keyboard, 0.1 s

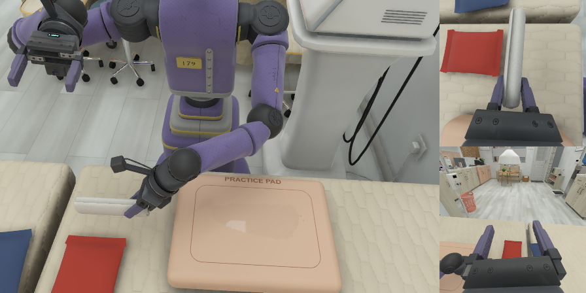R -254 335 407, 5 7 -100, -99 -14 -6, 68. L -163 656 378, -66 74 -11, 5 19 98, 27. Camera 1337, 3 76 65, 100 -4 0

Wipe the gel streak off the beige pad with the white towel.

L> a3 f13 x9
